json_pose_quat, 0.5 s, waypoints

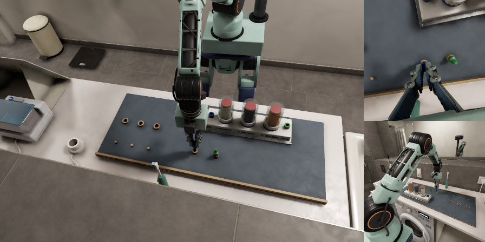R 604 -52 88, 1 0 -100, -3 100 0, 8. Base. Camera 1085 81 914, -55 -19 -81, -20 97 -9
{"arm": {"position": [0.604, -0.052, 0.088], "rotation": [0.004, -0.014, 1.000, 0.000], "gripper": 0.008}, "base": [0.000, 0.000, 0.000]}

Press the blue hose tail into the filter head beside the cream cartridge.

{"arm": {"position": [0.531, -0.031, 0.169], "rotation": [0.001, -0.260, 0.966, -0.001], "gripper": 0.000}}
